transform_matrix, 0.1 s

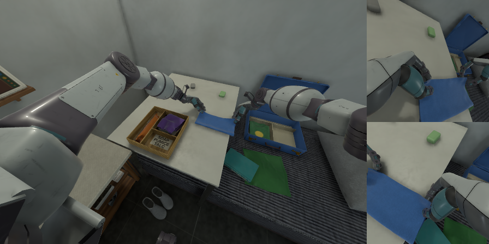R 864 -95 37, -49 25 -83, 87 16 -46, 23, tips 21 36 153, 30 79 154, 6 79 154. L 864 151 45, -30 -82 -49, -91 9 40, 22, tips 21 -37 153, 30 -79 155, 6 -80 154. Base. Head 22 49. Camera 172 29 690, 61 25 -75, 37 -93 0
right matrix: -0.020 0.871 -0.492 0.864 0.953 0.165 0.252 -0.095 0.301 -0.464 -0.833 0.037; gripper: 0.023; thumb: 0.021 0.036 0.153; index: 0.030 0.079 0.154; middle: 0.006 0.079 0.154
left matrix: 0.281 -0.913 -0.297 0.864 -0.568 0.091 -0.818 0.151 0.773 0.399 -0.493 0.045; gripper: 0.022; thumb: 0.021 -0.037 0.153; index: 0.030 -0.079 0.155; middle: 0.006 -0.080 0.154
base: 0.000 0.000 0.000
head: 0.383 0.849

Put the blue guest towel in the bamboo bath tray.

right matrix: -0.026 0.879 -0.475 0.872 0.954 0.164 0.251 -0.098 0.299 -0.447 -0.843 0.043; gripper: 0.022; middle: 0.006 0.080 0.154
left matrix: 0.259 -0.917 -0.303 0.872 -0.578 0.104 -0.809 0.155 0.774 0.385 -0.503 0.051; thumb: 0.021 -0.036 0.153; index: 0.030 -0.079 0.154; middle: 0.005 -0.080 0.154
